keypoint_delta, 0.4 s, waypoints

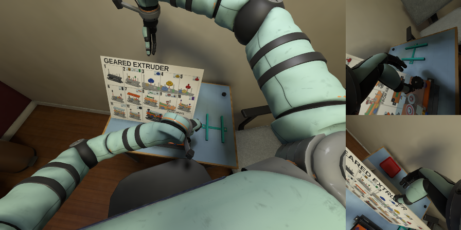R -76 315 443, -5 87 -50, 10 50 86, 30, tips 12 18 104, 18 60 105, 3 61 105. L 93 489 182, 0 100 0, -75 0 -67, 47, tips 10 -7 104, 20 -66 105, 5 -67 105. Base. Head -17 55. Camera 611, 3 88 47, 100 -4 0

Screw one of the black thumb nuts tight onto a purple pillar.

R502500500501502504500498497t500500500i500500500m500500500 L520500484509500506493500493t506489500i500500500m500500500 B500500500
